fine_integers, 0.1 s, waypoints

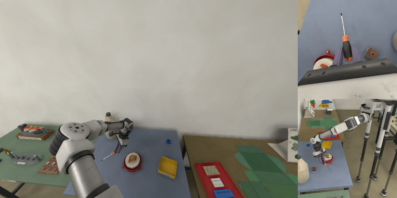R 712 221 69, -24 37 -90, 85 53 -2, 25. Base. Camera 261 -1 748, 87 -1 -49, -1 -100 0
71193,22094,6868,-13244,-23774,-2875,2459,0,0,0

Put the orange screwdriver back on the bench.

71082,22228,3810,-11925,-23349,-3295,21,30,-40,5
